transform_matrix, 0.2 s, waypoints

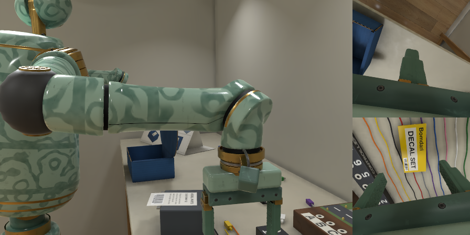R 211 -664 902, 0 1 -100, -88 47 0, 91. L 433 246 953, -1 0 -100, 14 99 0, 0. Base. Camera -128 -978 1165, 57 81 -14, 81 -58 -3
right matrix: -0.466 -0.885 0.004 0.211 -0.885 0.466 0.005 -0.664 -0.006 -0.001 -1.000 0.902; gripper: 0.091
left matrix: -0.990 0.139 -0.009 0.433 0.139 0.990 0.003 0.246 0.010 0.002 -1.000 0.953; gripper: 0.000
base: 0.000 0.000 0.000

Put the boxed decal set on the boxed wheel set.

right matrix: -0.466 -0.885 0.001 0.210 -0.885 0.466 0.004 -0.666 -0.004 0.001 -1.000 0.898
left matrix: -0.992 0.129 -0.007 0.433 0.129 0.992 0.004 0.245 0.007 0.003 -1.000 0.952
